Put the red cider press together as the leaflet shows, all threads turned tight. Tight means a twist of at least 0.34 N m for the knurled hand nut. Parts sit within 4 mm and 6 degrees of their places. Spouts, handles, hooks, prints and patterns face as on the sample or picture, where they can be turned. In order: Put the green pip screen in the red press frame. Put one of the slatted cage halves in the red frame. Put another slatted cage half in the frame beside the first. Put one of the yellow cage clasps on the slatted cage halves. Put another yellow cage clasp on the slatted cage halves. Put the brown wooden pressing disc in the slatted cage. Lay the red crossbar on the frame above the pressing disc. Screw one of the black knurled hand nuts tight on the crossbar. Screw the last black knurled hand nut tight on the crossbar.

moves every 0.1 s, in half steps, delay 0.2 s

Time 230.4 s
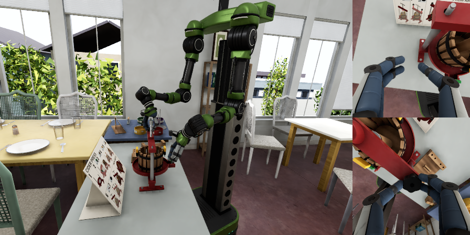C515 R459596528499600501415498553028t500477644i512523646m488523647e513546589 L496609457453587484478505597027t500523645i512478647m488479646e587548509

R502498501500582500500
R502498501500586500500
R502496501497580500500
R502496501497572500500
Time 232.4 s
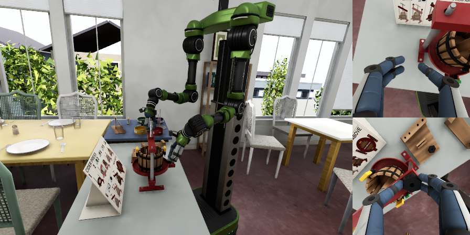C515 R459596528501600502543498590028t500477644i512523646m488522646e528548601 L496609457453587484478505597027t500523645i512478647m488479646e587548509

hold
hold
hold
hold
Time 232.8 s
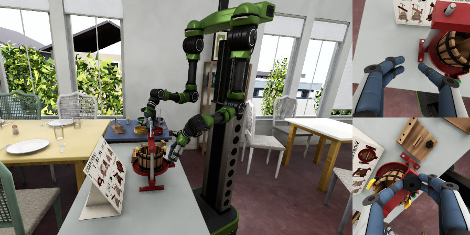C515 R459596528501600501557498582028t500477644i512523646m488522646e529548602 L496609457453587484478505597027t500523645i512478647m488479646e587548509

Rt500517494i500485495m500485495
Rt500501500i500499500m500499500
Rt500499500i500501500m500501500
Rt500498500i500503500m500503500
Rt500497500i500504500m500504500
Rt500494500i500508500m500508500
Rt500493500
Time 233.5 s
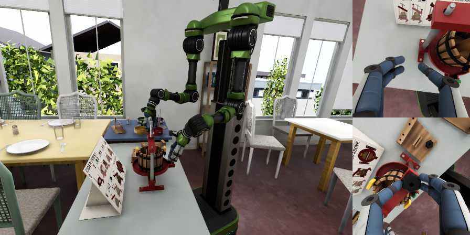C515 R459595528501600501557498582034t500473645i512525647m488525647e529548602 L496609457453587484478505597027t500523645i512478647m488479646e587548509

Rt500496500i500505500m500505500
Ri500502500m500502500
hold
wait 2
R502500501500490500500
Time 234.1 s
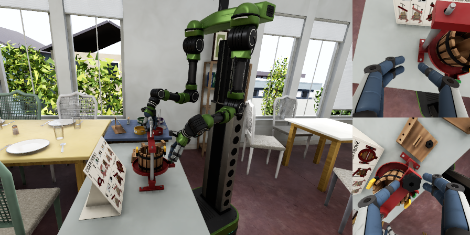C515 R459595528501600501557498582047t500467645i512532647m488532647e529548602 L496609457453587484478505597027t500523645i512478647m488479646e587548509

R502500501500472500500
R502500501500446500500
R502500501500420500500
R502498501500402500500
R500498500498392499500
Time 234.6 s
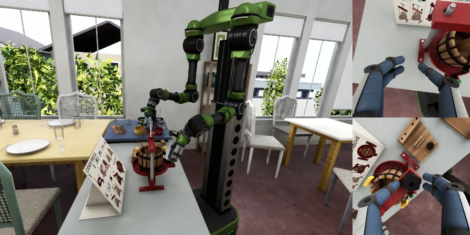C515 R459596528501600502547498588047t500467645i512532647m488532647e529548602 L496609457453587484478505597027t500523645i512478647m488479646e587548509

R500496500498386499500
R500498500498386499500
R501496498498384499500
R503498500498386499500
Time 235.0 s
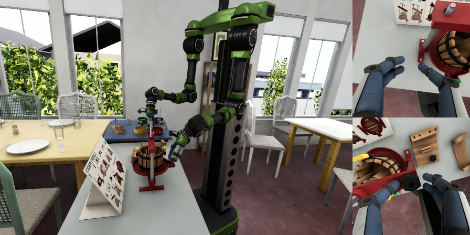C515 R459596528500600503493497600047t500467645i512532647m488532647e525548598 L496609457453587484478505597027t500523645i512478647m488479646e587548509

R503498500498390499500
R502498501498398499500
R502498501498420499500
R502498501498450499500
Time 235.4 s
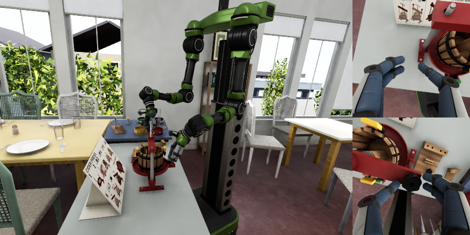C515 R459596528498600502430498572047t500467645i512532647m488532647e515547591 L496609457453587484478505597027t500523645i512478647m488479646e587548509

hold
hold
hold
hold
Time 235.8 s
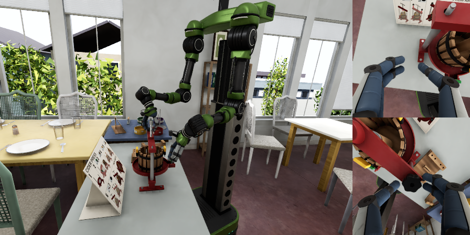C515 R459596528499600500413499549047t500467645i512532647m488532647e513546589 L496609457453587484478505597027t500523645i512478647m488479646e587548509

hold
R502498501
Rt500504501i500494500m500495500
hold
Rt500505501m500494500
Rt500506500i500494500m500494500
Rt500506500i500494500m500494500
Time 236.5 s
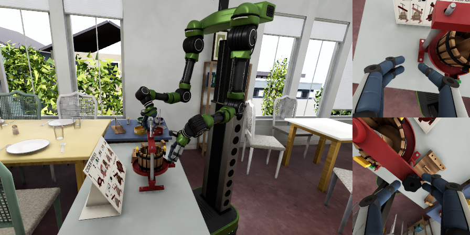C515 R459595528499600501413499549040t500470646i512527647m488528647e513546589 L496609457453587484478505597027t500523645i512478647m488479646e587548509

Rt500506500i500494500m500494500
Rt500502499i500498499m500498499
Rt500514494i500489496m500489496
Rt500527488i500479492m500480492
Rt500535482i500473489m500473489
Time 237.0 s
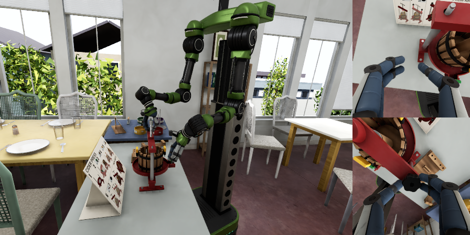C515 R459595528499600501413499549032t500475646i512524647m488524647e513546589 L496609457453587484478505597027t500523645i512478647m488479646e587548509

R502498501502510501500t500533483i500473489
R502498501500530500500t500532484
R502498501500550500500
R500498503500568500500m500473489
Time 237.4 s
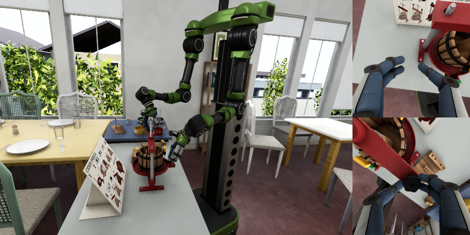C515 R459596528499600501413498550028t500477644i512523646m488523646e513546589 L496609457453587484478505597027t500523645i512478647m488479646e587548509

R500498503500578500500
R500498503500584500500
R500496503498584499500
R500498503497578500500
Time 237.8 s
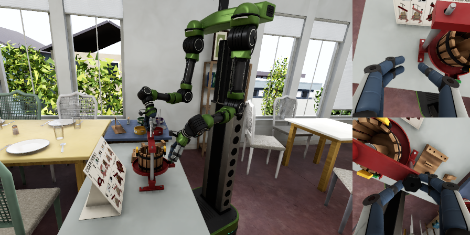C515 R459596528499600502433498574028t500477644i512523646m488523646e516547592 L496609457453587484478505597027t500523645i512478647m488479646e587548509

R500496503499562502500
R502496501499538502500
hold
hold
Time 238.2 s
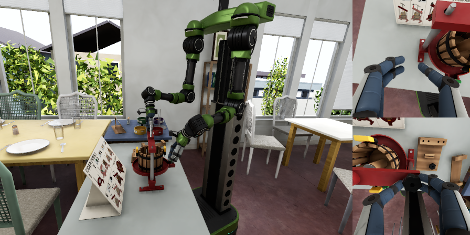C515 R459596528500600502470498595028t500477644i512523646m488523646e522548596 L496609457453587484478505597027t500523645i512478647m488479646e587548509

hold
hold
hold
hold
R502496504
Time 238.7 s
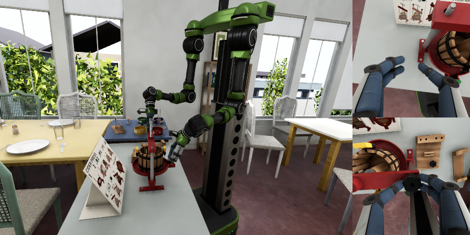C515 R459596528500600502478498597028t500477644i512523646m488523646e523548597 L496609457453587484478505597027t500523645i512478647m488479646e587548509

R504494505
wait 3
R504494505500520500500
R502494504500542500500
R502496504500564500500
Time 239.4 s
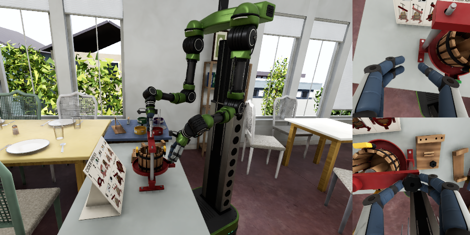C515 R459596528500600502478498598028t500477644i512523646m488523646e523548597 L496609457453587484478505597027t500523645i512478647m488479646e587548509

R502496504500576500500
R504494505499584502500
R504494505499586502500
R504494505499580502500
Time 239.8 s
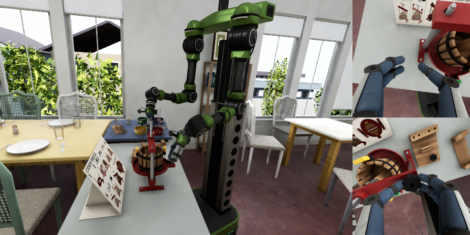C515 R459596528500600503511497599028t500477644i512523646m488523646e526548599 L496609457453587484478505597027t500523645i512478647m488479646e587548509

R505494504499572502500
R505494504499550502500
hold
hold
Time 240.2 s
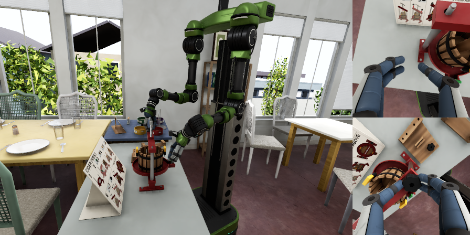C515 R459596528501600502551498586028t500477644i512522646m488522646e529548602 L496609457453587484478505597027t500523645i512478647m488479646e587548509

hold
hold
hold
Rt500517494i500486496m500486496
Rt500501500i500499500m500499500
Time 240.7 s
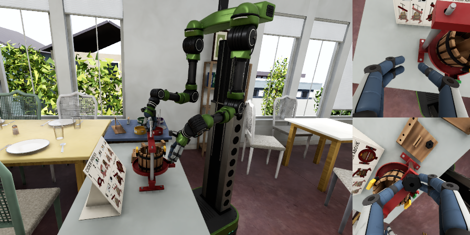C515 R459596528501600502557498582028t500477644i512522646m488523646e529548603 L496609457453587484478505597027t500523645i512478647m488479646e587548509

Rt500499500i500501500m500501500
R503496502t500498500i500503500m500503500
Rt500498500i500504500m500504500
Rt500495500i500508500m500507500
Rt500494500m500506500
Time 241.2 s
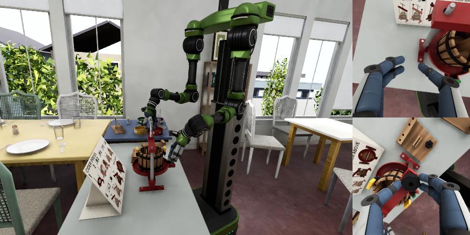C515 R459595528501600502557498582035t500472645i512524647m488524646e529548603 L496609457453587484478505597027t500523645i512478647m488479646e587548509

Rm500505500
Rt500498500
hold
hold
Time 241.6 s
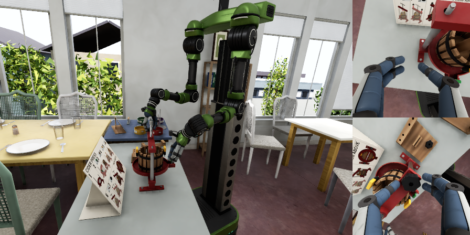C515 R459595528501600502558498582047t500467645i512532647m488531647e529548603 L496609457453587484478505597027t500523645i512478647m488479646e587548509

hold
R502498501500490500500
R502498501500472500500
R502498501498446499500
R502500501498420499500
R502500501498402499500
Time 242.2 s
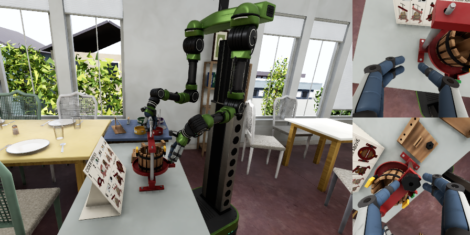C515 R459595528501600502551498586047t500467645i512532647m488531647e529548602 L496609457453587484478505597027t500523645i512478647m488479646e587548509

R503498500500392500500
R501496498500386500500
R501498498498384499500
R500498500498384499500
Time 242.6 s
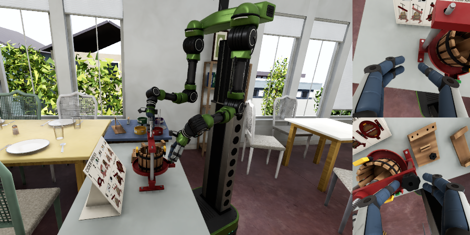C515 R459595528500600503501497600047t500467645i512532647m488531647e526548600 L496609457453587484478505597027t500523645i512478647m488479646e587548509

R502498501498386499500
R502498501498390499500
R502498501498398499500
R502498501498420499500
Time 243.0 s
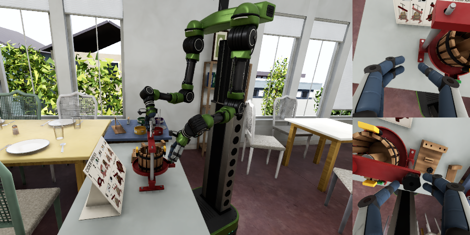C515 R459595528499600502442498581047t500467645i512532647m488531647e519548594 L496609457453587484478505597027t500523645i512478647m488479646e587548509

R503496500501450498500
R503498500501476498500
hold
hold
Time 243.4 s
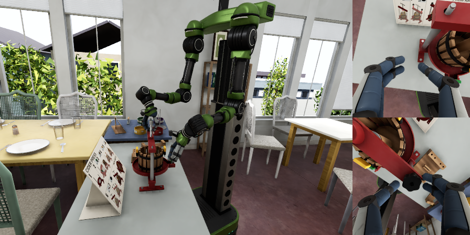C515 R459595528498600501414498551047t500467645i512532647m488531647e513546590 L496609457453587484478505597027t500523645i512478647m488479646e587548509

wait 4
R500500503
hold
hold
R502500501
hold
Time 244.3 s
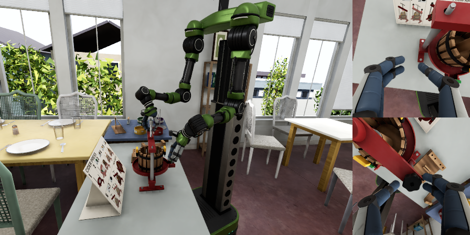C515 R459595528499600501413498549047t500467645i512532647m488531647e512546589 L496609457453587484478505597027t500523645i512478647m488479646e587548509

hold
Rt500505500i500495500m500495500
hold
Ri500495500m500495500
Rt500505500i500495500m500495500
Rt500505500i500495500m500495500
Ri500495500m500495500
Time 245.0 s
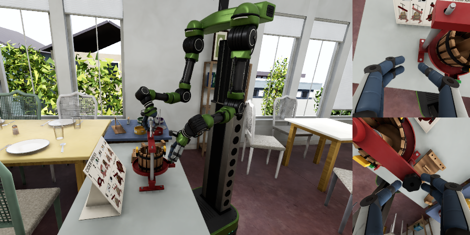C515 R459595528499600501413498549039t500471645i512527647m488527647e512546589 L496609457453587484478505597027t500523645i512478647m488479646e587548509

Rt500500501i500499500m500499500
Rt500512496i500490497m500490497
Rt500525489i500480493m500481493
Rt500534483i500473489m500473489
R502498501499510502500t500532484
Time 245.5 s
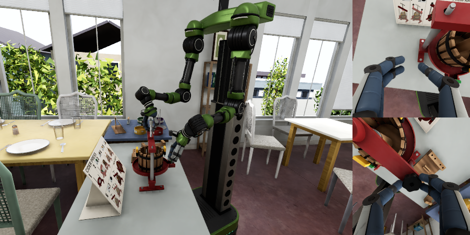C515 R459596528499600501413498549030t500476645i512524646m488523646e512546589 L496609457453587484478505597027t500523645i512478647m488479646e587548509

R502498501499530502500i500473489
R500498503500552500500m500473490
R500498503500570500500
R500498503500580500500
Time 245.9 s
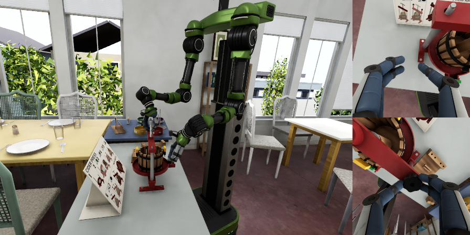C515 R459596528498600501417498556029t500477644i512523646m488523646e513546590 L496609457453587484478505597027t500523645i512478647m488479646e587548509

R500498503499584502500
R500498503497584500500
R500498503497578500500
R500496503498562499500
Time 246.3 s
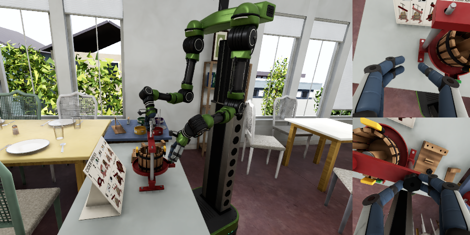C515 R459596528499600502452497588028t500477644i512523646m488523646e519548594 L496609457453587484478505597027t500523645i512478647m488479646e587548509

R500496503500540500500
hold
hold
hold
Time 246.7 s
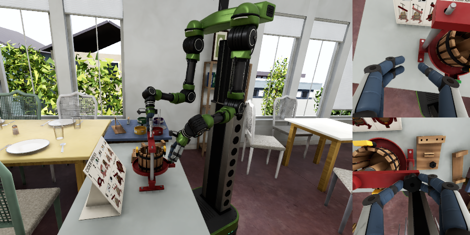C515 R459596528500600502475498597028t500477644i512522646m488523646e522548596 L496609457453587484478505597027t500523645i512478647m488479646e587548509

hold
R503498502500516500500
R503498502500528500500
R502498504500542500500
R502498504499550502500
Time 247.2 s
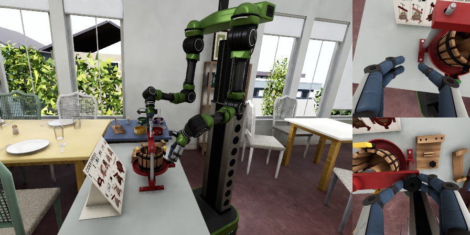C515 R459596528500600502480498598028t500477644i512522646m488523646e523548597 L496609457453587484478505597027t500523645i512478647m488479646e587548509

R505498504499552502500
R505498504500548500500m500472488
R505498504500534500500
hold
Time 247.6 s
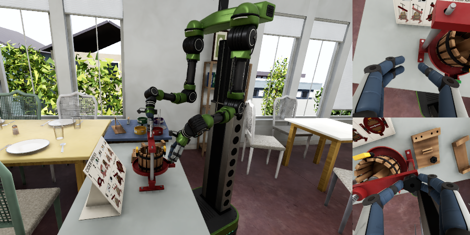C515 R458596528500600502503498600028t500477644i512522646m488524647e526548599 L496609457453587484478505597027t500523645i512478647m488479646e587548509

hold
hold
hold
Rt500524490i500481493m500478492 L508486506497500498500t500505500i500495500m500495500
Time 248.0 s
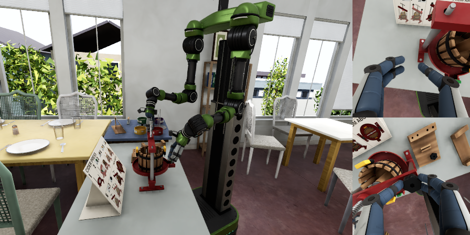C515 R458596528500600502512498599029t500477644i512522646m488524647e526548600 L496609457453587484478505597027t500523645i512478647m488479646e587548509

Rt500508497i500493498m500492498 L516472512496502495500t500512500i500488500m500488500
Rt500499500i500501500m500501500 L527450524492504491500
Rt500498500i500502500m500502500 L535434533490506487500
R506498502t500498500i500503500m500503500 L542422538487508485500
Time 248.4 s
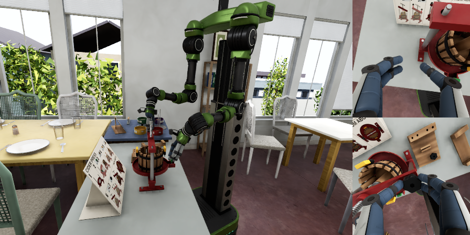C515 R458596528500600502512498599030t500476644i512522646m488524647e526548600 L497606458455588484478507597041t500530645i512472647m488472646e588548510

R503494502t500497500i500504500m500504500 L542420538488510483500
R503482502t500491501i500510500m500508500 L535430533489508484500
R499468502t500490501 L528444526491506488500
R493448499495498506500t500494501i500506500 L518466516496504492500
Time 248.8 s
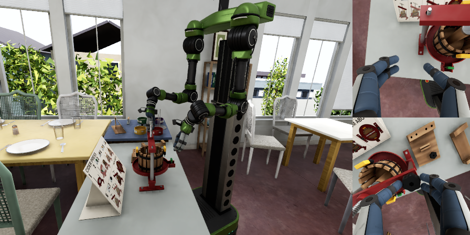C515 R459595528500600502514498599038t500472645i512526647m488528647e527548600 L504595463461590480484515598051t500535645i512466647m488467646e593547514

R483434499490494513500 L511482509
R471428492481488528500t500501500
R458430485474480540500
R458442480470478545500
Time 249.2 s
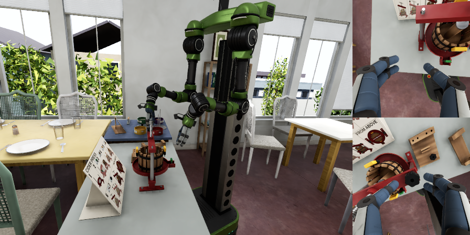C515 R456586527494600497512503599052t500465646i512534647m488534647e527548600 L506589466465591478487518597051t500535645i512466647m488467646e595547515

R462456478472480542500
R475474483482488529500
hold
R495494496
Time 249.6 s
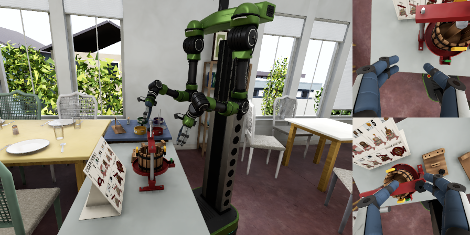C515 R450578524475595483500518598051t500465646i512534647m488534647e530548602 L506589466465591478487518597051t500535645i512466647m488467646e595547515

hold
hold
hold
hold
hold
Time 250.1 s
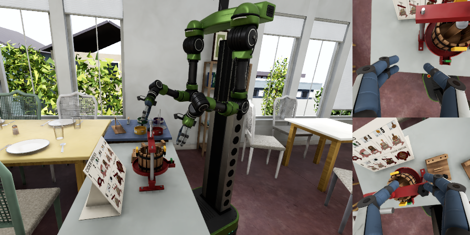C515 R449577523471594480497520598051t500465646i512534647m488534647e531548603 L506589466465591478487518597051t500535645i512466647m488467646e595547515

R504500501 L502498504
hold
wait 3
B499497494
B496492482
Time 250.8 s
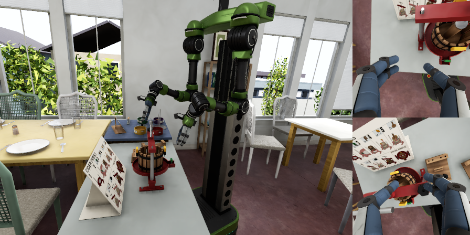C515 R449577523471594480497520598051t500465646i512534647m488534647e531548603 L506589466465591478487518597051t500535645i512466647m488467646e595547515

B492486469
B489481458
B487476448
B485472438
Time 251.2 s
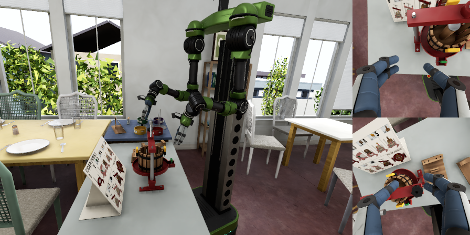C515 R447577534470594482504520598051t500465646i512534647m488534647e534548613 L500589474463591481493518598051t500535645i512466647m488467646e591547519

B483469431
B481467425
B480466422
B480465422
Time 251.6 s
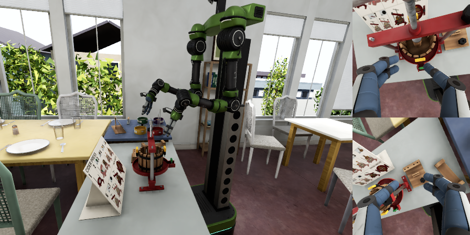C515 R443577574467594488522520595051t500465646i512534647m488534647e545548634 L485589504460591488511518598051t500535645i512466647m488467646e582547531

B480466423
B481467426
B483470432
B485473440
